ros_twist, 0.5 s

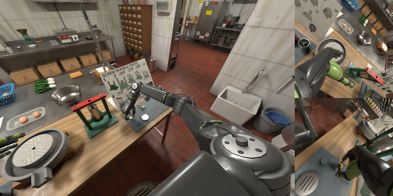R 515 -162 39, -1 0 -100, -25 97 0, 26, tips 15 14 124, 16 67 125, 6 44 63, -10 41 57, -22 41 51. L 470 258 269, 44 -77 -46, -57 -64 51, 96, tips 15 12 123, 21 -106 124, 4 -106 125, -13 -107 122, -28 -104 102. Base. Camera 94 -43 606, 62 -39 -68, -53 -85 0

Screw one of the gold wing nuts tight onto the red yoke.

right_twist: {linear: {x: -0.004, y: 0.013, z: 0.048}, angular: {x: 0.00, y: 0.00, z: -0.04}}
right_gripper: {position: 0.012}
right_thumb: {thumb_x: 0.000, thumb_y: 0.000, thumb_z: 0.000}
right_index: {index_x: 0.000, index_y: 0.000, index_z: 0.000}
right_middle: {middle_x: 0.000, middle_y: 0.000, middle_z: 0.000}
right_ring: {ring_x: -0.002, ring_y: 0.003, ring_z: -0.001}
right_little: {little_x: 0.000, little_y: 0.000, little_z: 0.000}
left_twist: {linear: {x: 0.000, y: 0.000, z: 0.000}, angular: {x: 0.00, y: 0.00, z: 0.00}}
left_gripper: {position: 0.096}
left_thumb: {thumb_x: 0.000, thumb_y: 0.000, thumb_z: 0.000}
left_index: {index_x: 0.000, index_y: 0.000, index_z: 0.000}
left_middle: {middle_x: 0.000, middle_y: 0.000, middle_z: 0.000}
left_ring: {ring_x: 0.000, ring_y: 0.000, ring_z: 0.000}
left_little: {little_x: 0.000, little_y: 0.000, little_z: 0.000}
cmd_vel: {linear: {x: 0.000, y: 0.000}, angular: {z: 0.000}}
